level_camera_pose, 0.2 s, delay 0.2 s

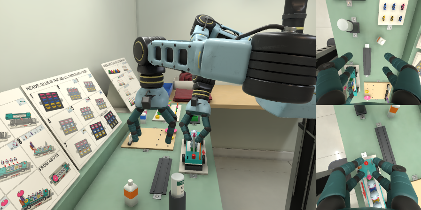R 118 331 725, -20 90 -38, -92 -4 40, 18, tips 18 -18 131, 19 17 131, -19 17 131, -19 -17 131. L -17 249 565, 0 100 0, -99 0 14, 69, tips 19 43 131, 19 -43 131, -19 -43 131, -19 43 131. Base. Camera 450, 0 28 96, 100 1 0
R529583431480590462408496540018t500500500i500500500m500500500r500500500 L496562391500600500401500514069t500500500i500500500m500500500r500500500 B500500500

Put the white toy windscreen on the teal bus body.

R529575431480591462409497540019 L496562391500600500401500514070
